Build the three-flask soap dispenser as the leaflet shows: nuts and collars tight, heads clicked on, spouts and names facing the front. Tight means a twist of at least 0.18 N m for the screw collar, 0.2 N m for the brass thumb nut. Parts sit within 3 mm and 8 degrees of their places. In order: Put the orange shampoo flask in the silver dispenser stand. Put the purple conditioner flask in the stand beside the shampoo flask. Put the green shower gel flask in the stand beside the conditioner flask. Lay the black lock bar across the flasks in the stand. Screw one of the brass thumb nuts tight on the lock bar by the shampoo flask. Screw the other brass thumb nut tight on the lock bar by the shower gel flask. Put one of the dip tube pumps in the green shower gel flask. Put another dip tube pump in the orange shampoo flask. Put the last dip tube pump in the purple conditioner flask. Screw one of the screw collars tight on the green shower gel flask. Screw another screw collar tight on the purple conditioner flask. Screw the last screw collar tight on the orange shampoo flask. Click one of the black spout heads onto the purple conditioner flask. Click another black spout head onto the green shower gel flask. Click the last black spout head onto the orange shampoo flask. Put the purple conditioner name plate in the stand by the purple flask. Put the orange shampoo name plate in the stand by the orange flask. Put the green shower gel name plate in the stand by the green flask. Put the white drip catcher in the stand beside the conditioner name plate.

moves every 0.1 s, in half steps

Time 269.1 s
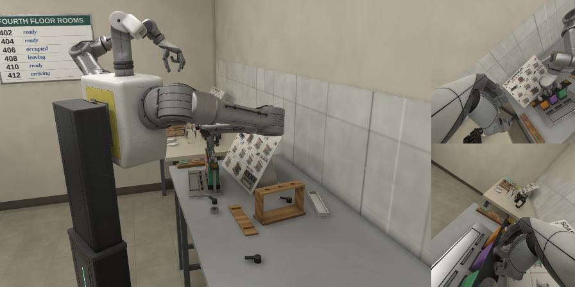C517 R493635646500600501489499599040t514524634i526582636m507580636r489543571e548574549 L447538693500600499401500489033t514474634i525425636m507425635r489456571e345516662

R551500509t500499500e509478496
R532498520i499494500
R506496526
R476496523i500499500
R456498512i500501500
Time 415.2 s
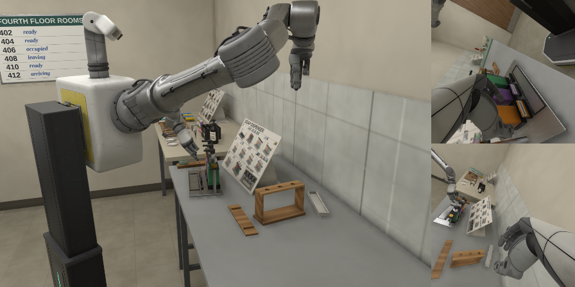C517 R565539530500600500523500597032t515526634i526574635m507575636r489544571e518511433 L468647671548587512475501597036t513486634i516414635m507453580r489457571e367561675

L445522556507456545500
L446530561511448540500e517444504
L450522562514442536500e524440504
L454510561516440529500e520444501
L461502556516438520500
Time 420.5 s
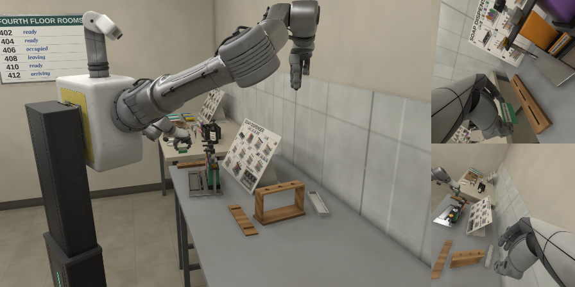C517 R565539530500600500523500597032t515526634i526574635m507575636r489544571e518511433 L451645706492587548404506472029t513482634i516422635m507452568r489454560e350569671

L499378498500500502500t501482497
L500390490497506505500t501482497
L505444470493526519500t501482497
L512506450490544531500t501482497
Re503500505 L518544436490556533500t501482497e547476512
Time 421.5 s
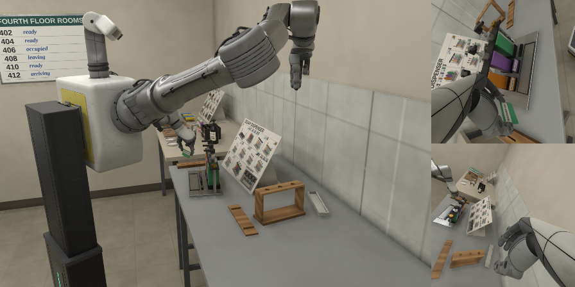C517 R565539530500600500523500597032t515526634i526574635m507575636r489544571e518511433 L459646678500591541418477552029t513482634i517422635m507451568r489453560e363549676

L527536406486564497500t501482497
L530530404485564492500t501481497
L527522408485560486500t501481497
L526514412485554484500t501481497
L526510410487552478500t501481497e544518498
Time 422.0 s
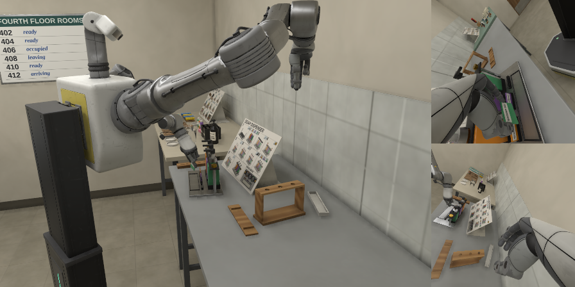C517 R566539530500600500523500597032t515526634i526574635m507575636r489544571e518511433 L469652653529593523456492589029t513482634i517422635m507451568r489453560e379544676

L531504400486552474500t501481496e506570499
L528504404486546474500t501481496e497590497
L526510422489536479500t501481497
L523522440493522486500t501482497
L519534455t501482497
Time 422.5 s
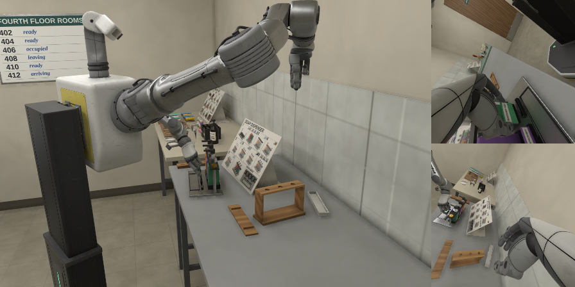C517 R565539530500600500523500597032t515526634i526574635m507575636r489544571e518511433 L477656632549587502486505599029t513482634i517421635m507451568r489453560e382561675

L514532468499502498500t501482497
L508524477t501482497
L501512488t501482497
Lt501482497
Lt501482497
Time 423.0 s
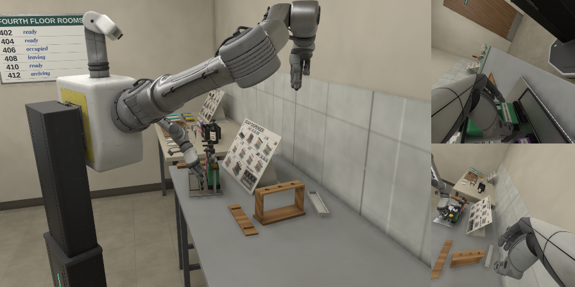C517 R566539530500600500523500597032t515526634i526574635m507575636r489544571e518511433 L479661628550587502487506599029t513482634i517421635m507451568r489453560e386566674

L498498500t501482497
Lt501482497
Lt502482497
Lt502482497
L494502499t502482497
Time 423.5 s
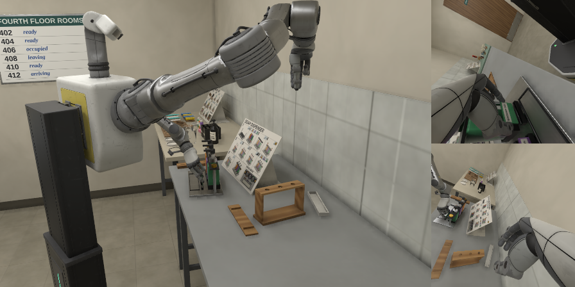C517 R566539530500600500523500597032t515526634i526574635m507575636r489544571e518511433 L479661628550587502487506599029t513482634i517421635m507451568r489453560e386566674

L494504499498500500500t502482497
L494506499t502482497
L496506499t502482497
L498504500t502482497
L499504498t502482497
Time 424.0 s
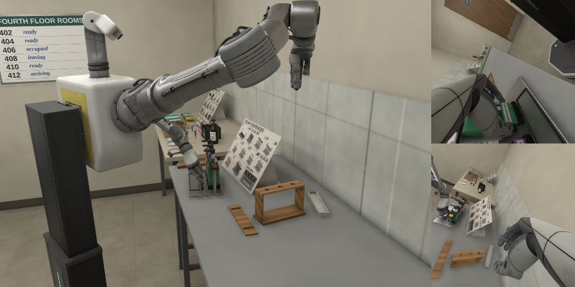C517 R566539530500600500523500597032t515526634i526574635m507575636r489544571e518511433 L479662628550587501487506599029t513482634i517421635m507451568r489453560e385568674

L499504498t502482497
L498504500t502482497
Lt502482497
Lt502482497
Lt502482497
Lt502482497
Lt502482497
L496502499t502482497
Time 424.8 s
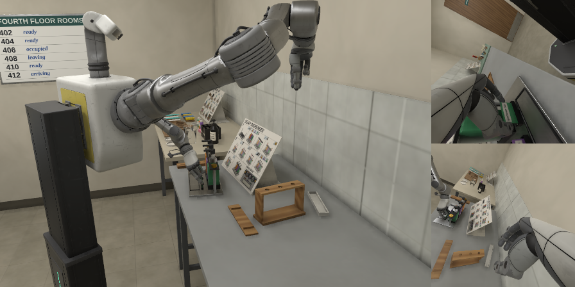C517 R566539530500600500523500597032t515526634i526574635m507575636r489544571e518511433 L479663628550587501487506599029t513482634i517421635m507451568r489453560e385569674

L496506499t502482497
L496506499500502500500t502482497e500510498
L498506500t502482497e502508499
L498506500e502506499
L498504500e500508498
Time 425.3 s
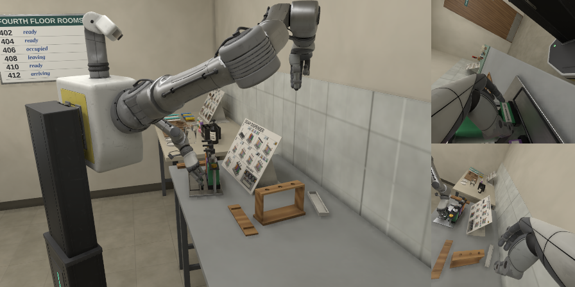C517 R566539530500600500523500597032t515526634i526574635m507575636r489544571e518511433 L479665628550587501488506599029t513482634i517421635m507451568r489453560e386570673

L496502501e500506498
Le502504499
hold
L498500500
Lt501487498i501512498
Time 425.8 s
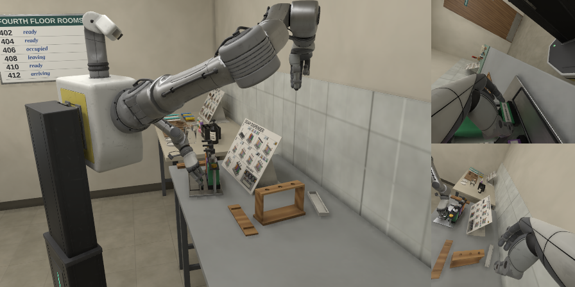C517 R566539530500600500523500597032t515526634i526574635m507575636r489544571e518511433 L479666628550587501488506599029t513482634i517421635m507451568r489453560e386570673

Lt500496500i500504500
Lt500501500i500499500
hold
Lt500501500i500499500
hold
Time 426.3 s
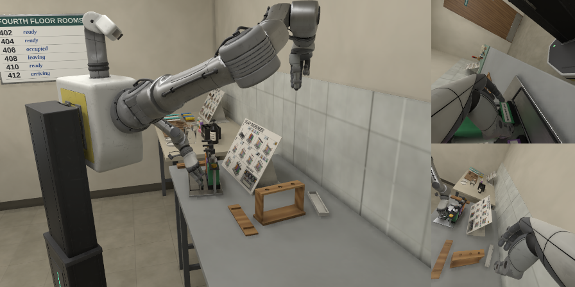C517 R566539530500600500523500597032t515526634i526574635m507575636r489544571e518511433 L479666628550587501488506599032t513484634i516419636m507451568r489453560e386570673

Lt499503500i500497500
Lt499504500i500497500
Lt499503500m500500501
Lt500499500i500497500m500501506r500502505
Lm500502508r501503507
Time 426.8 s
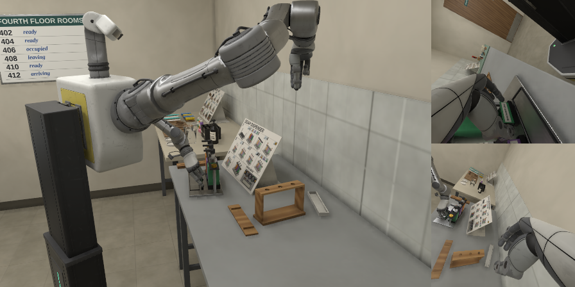C517 R566539530500600500523500597032t515526634i526574635m507575636r489544571e518511433 L479666628550587501488506599037t512487634i516416636m507452569r489454561e386570673

Lm500502508r501503507
L498494500t500499500m500500506r500501506
L496472501m500500504r500500504
L492452508m500499503
L481448528e469472509
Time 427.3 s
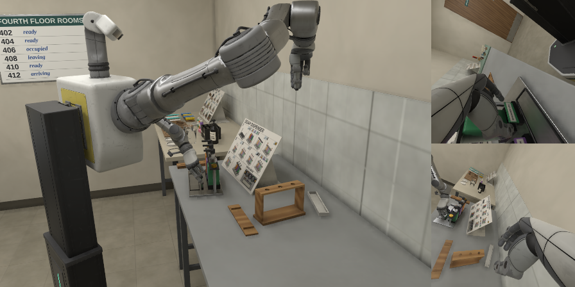C517 R566539530499600500523500597032t515526634i526574635m507575636r489544571e518511433 L478662628550587501487506599035t513485634i516414636m507453579r489457570e384567674

L472448545r500500501e457476508
L476434537498498500500e459462508
L487416519498494501500
L495394503500494502500
Re503496505 L499380494499494504500e485418502
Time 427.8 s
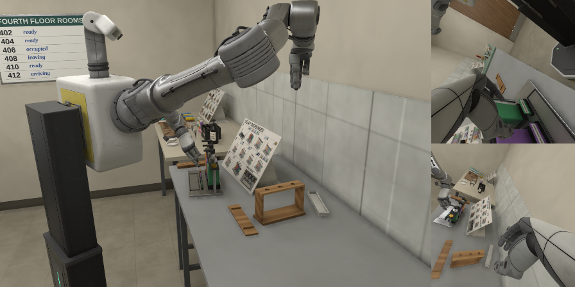C517 R565539530500600500523500597032t515526634i526574635m507575636r489544571e518511433 L474641636549587502484507598035t513485634i516414636m507453580r489456571e374553676

L502374490499492504500e490412500
L502374490499492504500
L500374490500494502500
L500374490500494502500e484432490
L502374490499492504500e486432488
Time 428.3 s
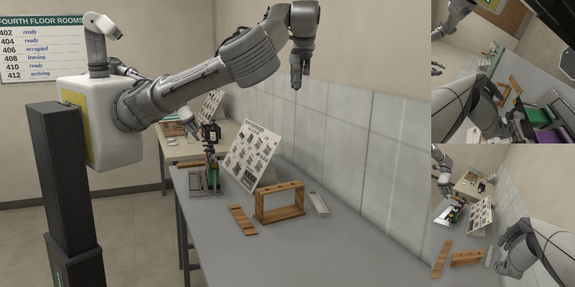C517 R566539530499600500523500597032t515526634i526574635m507575636r489544571e518511433 L475607634547588505477506597035t513485634i516414636m507453580r489456571e369531675

L503380486499488506500e493436486
L512408470498474510500e510434484
L519438455497462514500e529432482
L520468453495460513500e539444483
L514490458493466511500
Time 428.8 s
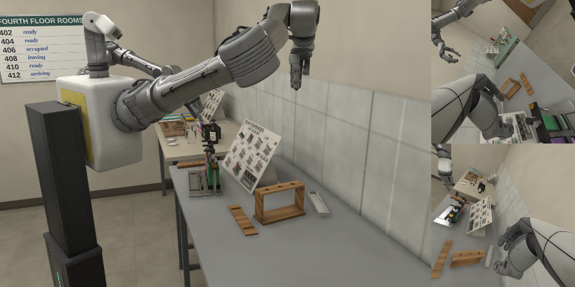C517 R566539530500600500523500597032t515526634i526574635m507575636r489544571e518511433 L478586626535593514453505588035t513485634i516414636m507453580r489456571e372513670

L508500469496474507500
L502500482497484503500
L498500491
L497500497498498500500
hold
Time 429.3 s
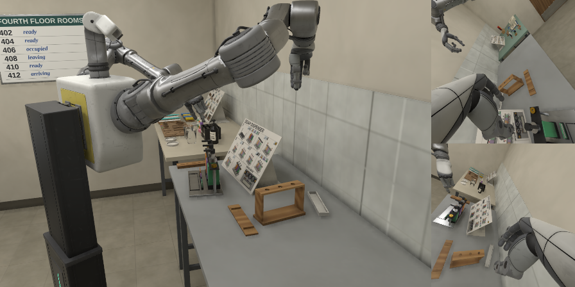C517 R566539530500600500523500597032t515526634i526574635m507575636r489544571e518511433 L480586621529594516441505581035t513485634i516414636m507453580r489456571e376512670

hold
hold
Lt499503501i501495501m499500506
Lt498511501i504487501m499498524
Lt497519500i505482500m498474546
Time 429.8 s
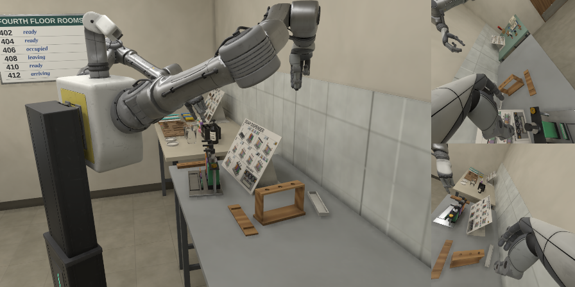C517 R566539530500600500523500597032t515526634i526574635m507575636r489544571e518511433 L480586621529594516441505581042t512489635i518408637m506453588r489456571e376512670

Lt497521498i506482499m500448546
Li506489499m501439529
Li504492498m502464509
Li502496499m501481501
hold
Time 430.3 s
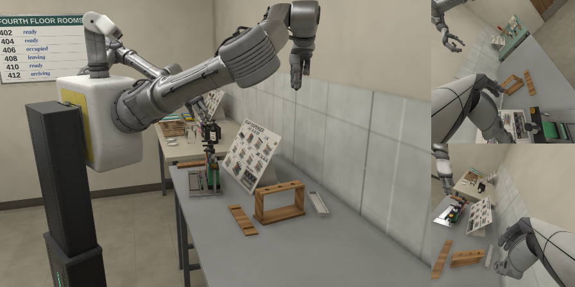C517 R566539530500600500523500597032t515526634i526574635m507575636r489544571e518511433 L480586621529594516441505581102t509509633i525390635m506393635r489456571e376512670

Lm500495500
B499495500
B497485500
B494474500
B492464500
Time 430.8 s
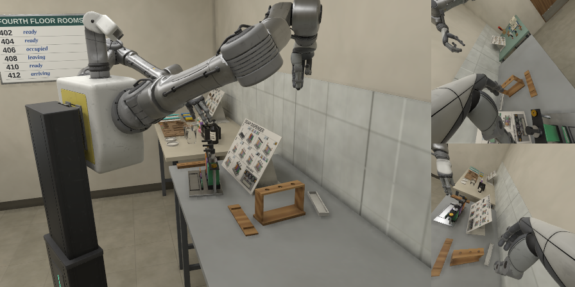C517 R567539527500600499523501597032t515526634i526574635m507575636r489544571e521511427 L482586618530594515441506581104t509510633i525387635m507388635r489456571e378512665

B490455500
B489447500
B488442500
B487439500
B487439499
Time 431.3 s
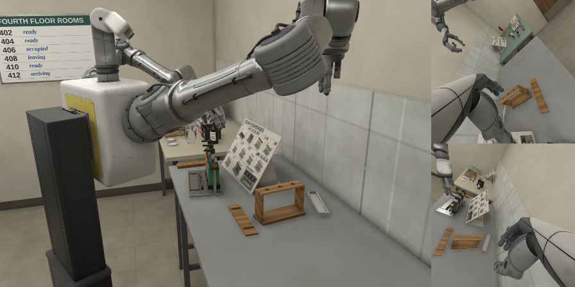C517 R583539500500600500523500597032t515526634i526574635m507575636r489544571e535511402 L497586591529594516441505581104t509510633i525387635m507388635r489456571e393512640

B487441499
B488444500
B489449500
B491457500
B493467500
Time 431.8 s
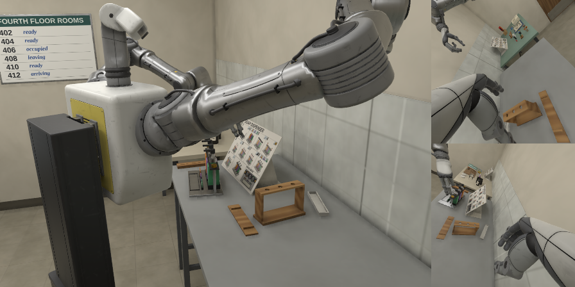C517 R597539473499600500523500597032t515526634i526574635m507575636r489544571e549511377 L511586565529594516441505581104t509510633i525387635m507388635r489456571e407512615

L494500507 B495478500
B497489499
hold
hold
hold
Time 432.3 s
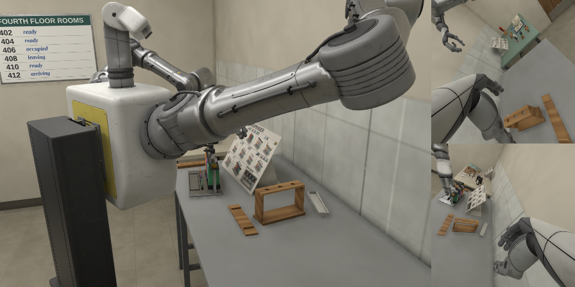C517 R599539469500600500523500597032t515526634i526574635m507575636r489544571e552511372 L514586561530594515441505581104t509510633i525387635m507388635r489456571e410512609

hold
hold
hold
hold
hold
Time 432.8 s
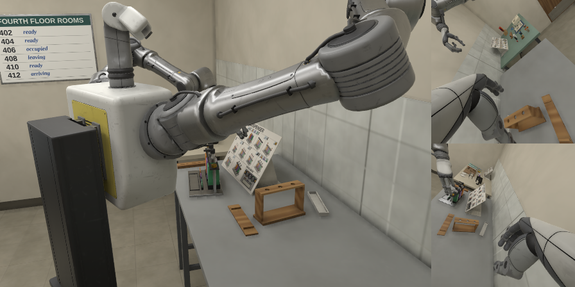C517 R600539468499600500523500597032t515526634i526574635m507575636r489544571e552511371 L514586560529594516442505581104t509510633i525387635m507388635r489456571e410512609

hold
R496500501 L496502499
R496510499e503510505 L499510498e504512501
R497520497e503522505 L499520498e504522499
R498530500e503532505 L496530499e502532499
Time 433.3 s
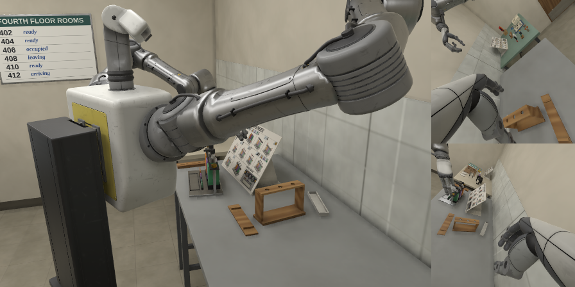C517 R600542468500600500523500597032t515526634i526574635m507575636r489544571e552513371 L514589560529594516441505581104t509510633i525387635m507388635r489456571e410514609

R498538501e503538505 L496538501e502540500
R496546501e503542503 L496548501e503550503
R496550499e502544500 L498554500e507552504
R496544499e501540502 L496548499e506546501
R496540501e503540505 L496540499e502542500
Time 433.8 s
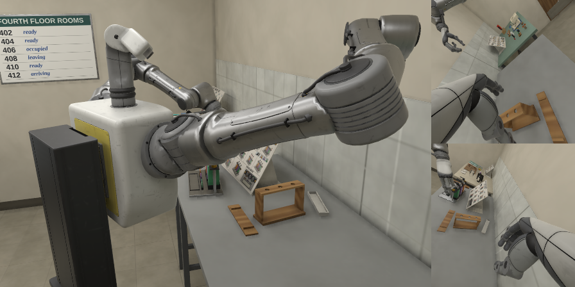C517 R600554468499600500523500597032t515526634i526574635m507575636r489544571e552525371 L514601560529594516442505581104t509510633i525387635m507388635r489456571e411527610

R496538501e503540505 L496538499e502542500
R496540499e503540505 L496542499e504544501
R496538501e503540505 L498540500e504542501
R496540501e503540505 L498540500e504542501
R496538499e503540505 L496538499e502540499
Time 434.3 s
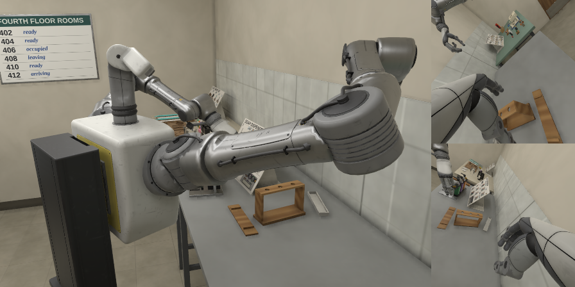C517 R600566469500600500523500597032t515526634i526574635m507575636r489544571e552536371 L514612560530594516441505581104t509510633i525387635m507388635r489456571e411538610

R496542499e503542503 L496544499e502544500
R496540499e503540505 L496542499e504544501
R496540501e503540505 L498540501e504542501
R496536501e503538505 L498536501e502540499
R496540499e503540505 L496540499e502542500
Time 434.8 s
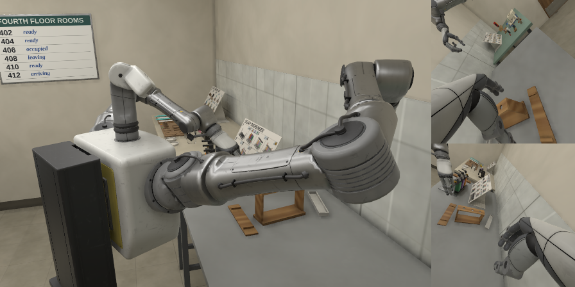C517 R600577468499600500523500597032t515526634i526574635m507575636r489544571e552547371 L514623560529594516441505581104t509510633i525387635m507388635r489456571e411549610

R498538500e503540505 L496542499e504542501
R498538500e503540505 L496540499e504540501
R496536501e503538505 L498538500e504540501
R496536501e503538505 L498536500e502540500
R496536499e503538505 L498538500e502540499
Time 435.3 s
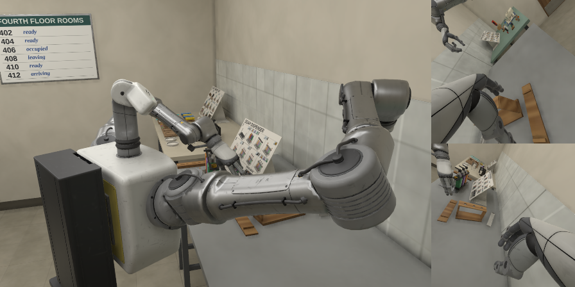C517 R600588469500600500523500597032t515526634i526574635m507575636r489544571e552558371 L514634560529594516441505581104t509510633i525387635m507388635r489456571e411560610

R496536499e503540505 L496538499e502540499
R496530499e505540505 L496532499e500536498
R498522501e504530507 L498522500e500528498
R498512501e503516505 L498512500
hold
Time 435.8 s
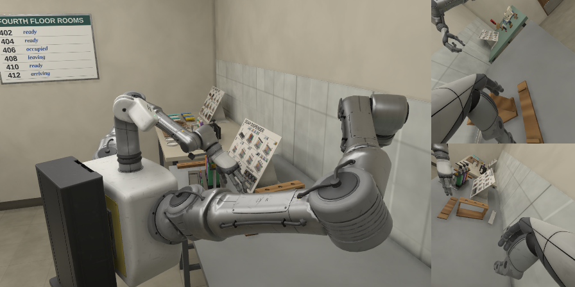C517 R600595469500600500523500597032t515526634i526574635m507575636r489544571e552567372 L514642560530594516441505581104t509510633i525387635m507388635r489456571e410568609

hold
R496498499
hold
hold
L512488511500494502500t501494501i500505501m500503500
L529474526499488504500t501491501i500508501m500507500
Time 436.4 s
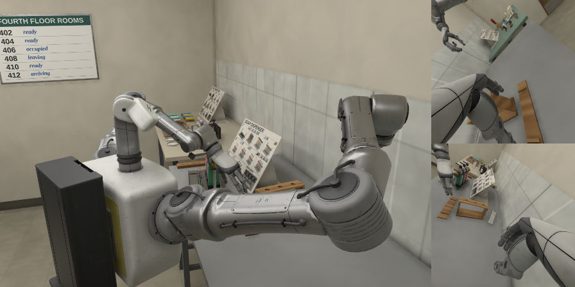C517 R600595469500600500523500597032t515526634i526574635m507575636r489544571e552567371 L515641561529594516440505580104t509509633i525389635m507388635r489456571e411567609

L548462539497482505500t502489500i500510500m500510500
L564452549496478507500t502489500i500510500m500511500
L580454559494474507500t502490500i500510500m500511500e557480485
L589462565494470507500t502490500i500511500m500511500e570488484
L595476567494468509500t502489500i500511500m500511500e580500485
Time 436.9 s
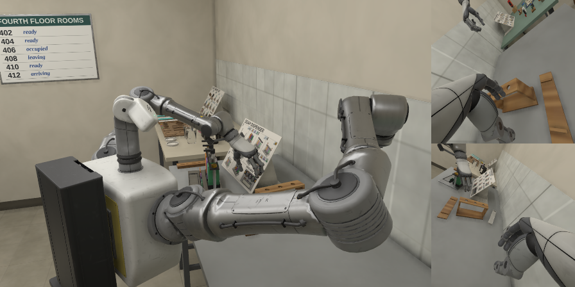C517 R600595468500600500523500597032t515526634i526574635m507575636r489544571e552567372 L531632573520597516426504567073t511493634i525404636m507403635r489456571e423563606

L599488566492468508500t502489500i500510500m500511500e589508483
L606496555492466506500t502489500i500510500m500511500e598512477
L612498540493464504500t501491500i500511500m500511500e607514467
L616500521493464504500t501491500i500511500m500511500e614516456
L620502507493466504500t501492500i500511500m500511500e619522445
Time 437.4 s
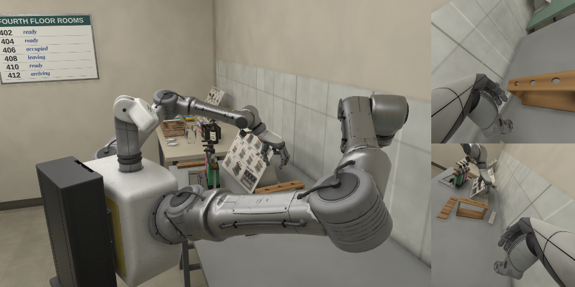C517 R600595469500600500523500597032t515526634i526574635m507575636r489544571e552567371 L559630587507599511409502542041t514478634i525421636m506420635r489456571e450566599

L616518496493468502500t501491500i500506500m500505500e618532439
L607542491493470502500t500498500i500506500m500505500e613548435
L591568492494474501500t500498500m500503500e599562440
L576586492496478499500i500502500m500501500
L564596493496480499500t500493499i500504499m500503499r500500499
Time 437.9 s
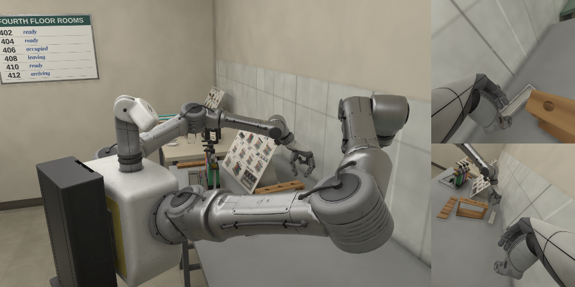C517 R600595468500600500523500597032t515526634i526574635m507575636r489544571e552567371 L589643586500600503401500515023t515470634i525431636m506430635r489456571e477579583

L556594491496482499500t500499500i501500500m500501500r500501500
L545580493499486498500t500498500i500501500m500502500r500500499
L534562496499490498500t500501501i500498500m500500501r500500501
L521542497500494498500
L511526499500496498500
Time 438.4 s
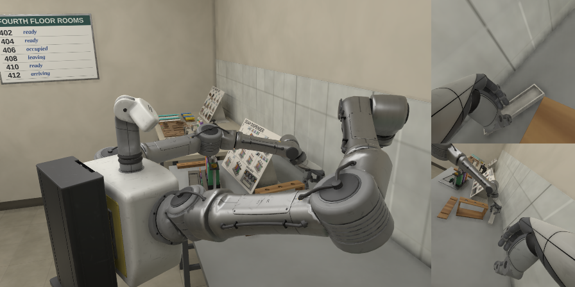C517 R600595468500600500523500597032t515526634i526574635m507575636r489544571e552567371 L601662584499600499400499503019t516467634i525432635m506431636r489457572e490597571

L502512499
hold
L494498499
hold
hold
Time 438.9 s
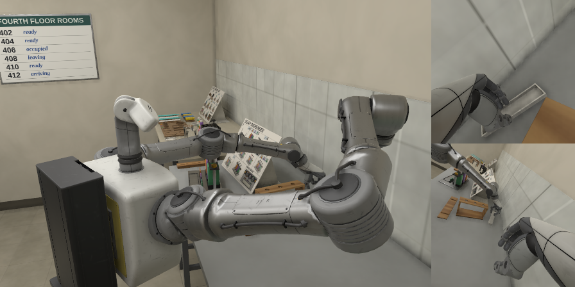C517 R600595468500600500523500597032t515526634i526574635m507575636r489544571e552567371 L602663584500600500400500502020t516467635i525431635m506431636r489457572e491599569

hold
hold
L492498498
hold
L492496498
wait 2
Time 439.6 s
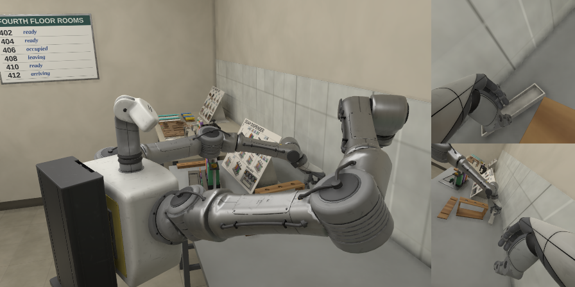C517 R600595468500600500523500597032t515526634i526574635m507575636r489544571e552567371 L602663584500600500400500503020t516467635i525431635m506431636r489457572e491598570

hold
L492520498t501497500i500503500m500503500e507514489
L492540498t500495499i500501500m500503499r500500499
L494540499t501490497i500504499m500505498r500500497
L495528497t500499500i500502500m500501500r500500499
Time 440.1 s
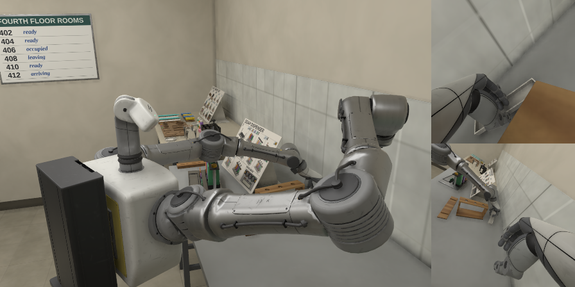C517 R600595469500600500523500597032t515526634i526574635m507575636r489544571e552567371 L602671584500600499400500503010t517461633i525434635m506435634r489457570e492602569

L494514499t500497499m500502499
Lt500493498i499504499m500504499r500499498
Lt500502501i500500501m500499501r500500501
hold
Lt499507502m500499501
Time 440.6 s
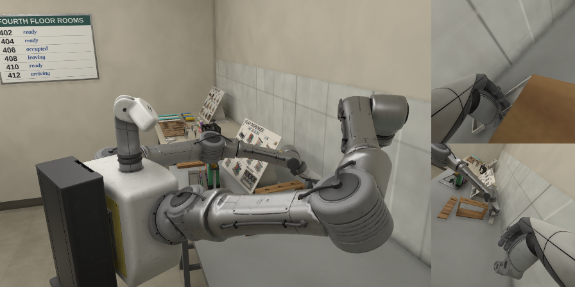C517 R600595468500600500523500597032t515526634i526574635m507575636r489544571e552567371 L602672584500600500400500502009t516462634i525437635m506436635r489457571e492603569

Li501502500m500504500
Li501505500m500505500
Lm500505500
Li500505500m500505500
Lt500498500m500502500
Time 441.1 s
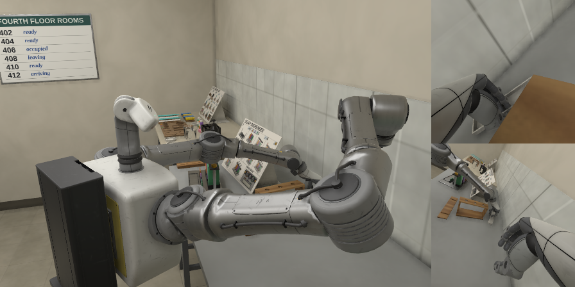C517 R600595468500600500523500597032t515526634i526574635m507575636r489544571e552567371 L602672584500600500400500502006t516465635i526443635m506442635r489457571e492603569

L492500498t501488497i499504499m500504498r500500499
Lt502478492i498508496m500507495r500500497
Lt503472488i497511494m499511493
Lt502475489r500500497
Lt502476490i497512495m499510495r500500497
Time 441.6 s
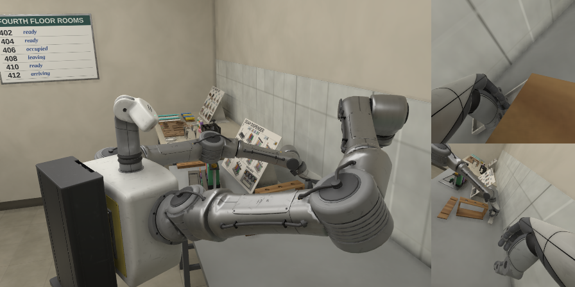C517 R600595468500600500523500597032t515526634i526574635m507575636r489544571e552567371 L602672584500600500400500503000t517459633i526445634m506445633r489457568e492603569

Lt502476490r500500497
Lt502476490r500500497
Lt502476490i496511495r500499497
Lt502476490r500499497
L494500499502500500500t502476490r500499497
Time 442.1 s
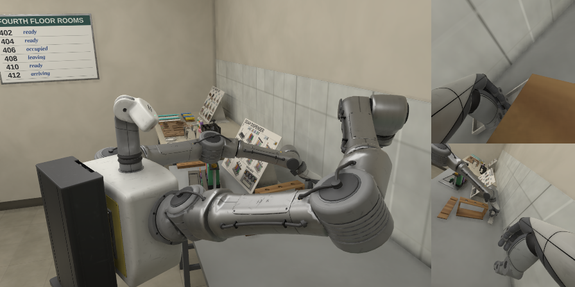C517 R600595468500600500523500597032t515526634i526574635m507575636r489544571e552567371 L602672584500600500400500502000t517459633i526446634m507445634r489456563e492603569

Lt502476490
Lt502476490r500499498
Lt502476490
Lt502476490r500498499
Lt502476490
L494496499t502476490
L494476499t502476490
